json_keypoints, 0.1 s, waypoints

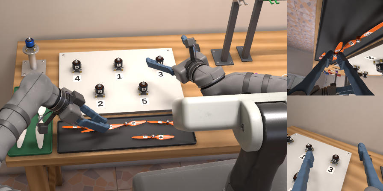R 786 -96 124, 92 28 -29, 35 -90 26, 124. L 579 144 48, 3 -68 -73, 99 13 -7, 11. Camera -324 252 1096, 68 -17 -71, -20 -98 4
{"right": {"points": [676.3, -128.7, 158.8, 761.1, -31.0, 105.4, 811.7, -160.3, 143.5]}, "left": {"points": [575.1, 226.1, 135.8, 594.2, 146.4, 46.9, 563.9, 142.5, 49.2]}}

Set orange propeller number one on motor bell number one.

{"right": {"points": [675.7, -129.0, 158.5, 760.5, -31.3, 105.1, 811.2, -160.5, 143.2]}, "left": {"points": [649.3, 188.8, 173.2, 682.7, 129.6, 73.5, 662.7, 115.6, 78.3]}}
